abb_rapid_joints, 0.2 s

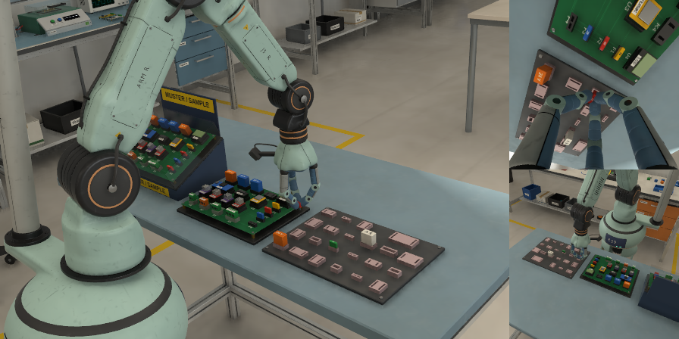R joints 13 21 119 2 33 -14, 397 -95 64, -1 -1 -100, 100 0 -1, 1, tips 0 -11 146, 5 5 145, -5 5 145. Torso joints 286. Base. Camera -528 -937 740, 62 66 -43, 69 -72 -9
MoveAbsJ [12.6,21.4,118.8,1.8,33.1,-14.1], vmax, fine, tool0;
g_MoveTo 1.1;
Set_thumb [0.0,-11.1,146.2];
Set_index [5.4,4.9,144.8];
Set_middle [-5.5,4.8,144.8];
Set_torso [286.0];
Set_base [0.0,0.0,0.0];

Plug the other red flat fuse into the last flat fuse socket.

MoveAbsJ [8.1,16.8,127.6,1.7,29.8,-9.6], vmax, fine, tool0;
g_MoveTo 6.2;
Set_thumb [0.0,4.9,137.2];
Set_index [-11.6,-6.1,131.8];
Set_middle [11.5,-6.2,131.8];
Set_base [0.0,-0.1,0.0];
